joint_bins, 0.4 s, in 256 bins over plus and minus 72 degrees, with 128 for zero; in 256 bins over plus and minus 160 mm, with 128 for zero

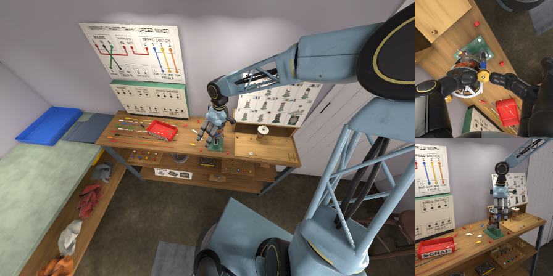R joints -14 30 45 109 -27 52 -95, 463 458 188, 0 0 -100, -98 22 0, 19, tips 0 -23 158, 30 109 169, 0 19 159, -30 113 167. Torso joints 530. Camera 14 242 805, 50 31 -81, 53 -85 0

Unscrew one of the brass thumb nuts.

119 124 116 128 137 125 171 37 128 126 128 128 126 129 128 131 128 128 126 129 128
